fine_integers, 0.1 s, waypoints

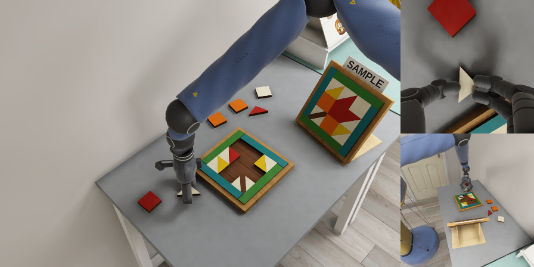R 774 59 11, 0 0 -100, 75 -66 0, 21, tips 0 -23 159, 15 20 160, -15 20 160. Base. Camera 203 460 1045, 52 -43 -74, -68 -73 -6
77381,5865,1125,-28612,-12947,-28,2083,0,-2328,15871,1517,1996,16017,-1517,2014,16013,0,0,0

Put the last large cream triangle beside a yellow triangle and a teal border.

77369,5712,2091,-28611,-12946,-27,610,0,-1964,15738,1517,1683,15903,-1517,1700,15900,3,6,7
